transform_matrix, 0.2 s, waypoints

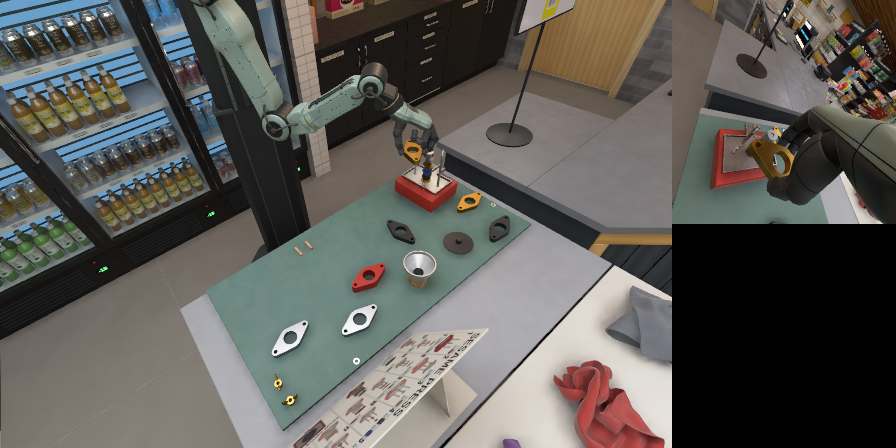R 346 470 1069, 7 -2 -100, 22 97 0, 49, tips 19 21 148, 30 89 150, 8 89 149, -13 51 68. Base. Camera 1157 55 1685, -68 12 -72, 27 96 -10
matrix: -0.972 0.225 0.071 0.346 0.224 0.974 -0.019 0.470 -0.074 -0.002 -0.997 1.069; gripper: 0.049; thumb: 0.019 0.021 0.148; index: 0.030 0.089 0.150; middle: 0.008 0.089 0.149; ring: -0.013 0.051 0.068
base: 0.000 0.000 0.000

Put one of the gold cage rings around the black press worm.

matrix: -0.998 -0.021 0.066 0.342 -0.021 1.000 0.002 0.494 -0.066 0.001 -0.998 1.100; gripper: 0.035; thumb: 0.023 0.060 0.137; index: 0.029 0.068 0.145; middle: 0.007 0.069 0.143
base: 0.000 0.000 -0.001
